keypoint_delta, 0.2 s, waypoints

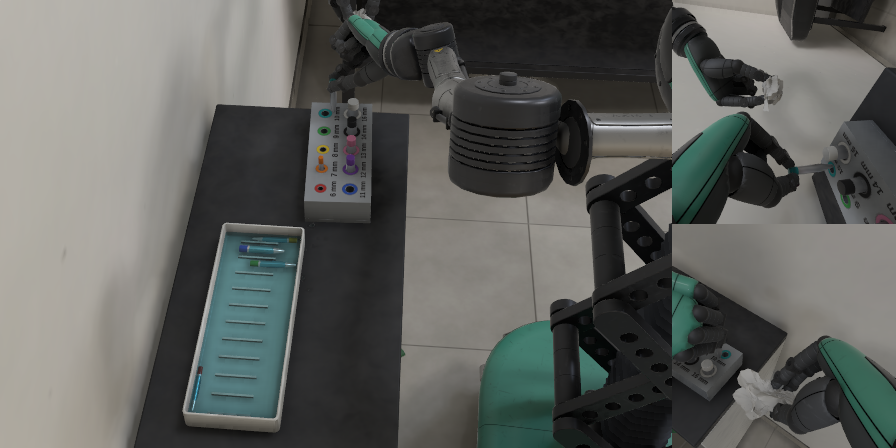R 31 841 1147, 4 93 -36, -99 -1 -13, 8, tips 11 29 125, 25 53 126, 6 52 128, -10 43 56, -22 42 51. L 1 850 1024, -71 70 9, -3 10 -99, 0, tips 16 -35 124, 18 -54 126, 6 -45 63, -10 -43 56, -22 -42 51. Base. Camera 960, 0 75 66, 100 0 0

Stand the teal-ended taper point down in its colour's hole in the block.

R500500500492500499508500501t505520495i497492497m499489494r500500499l500500500 L496502497497497503497496503t503484495i501516493m500500500r500500500l500500500 B500500500
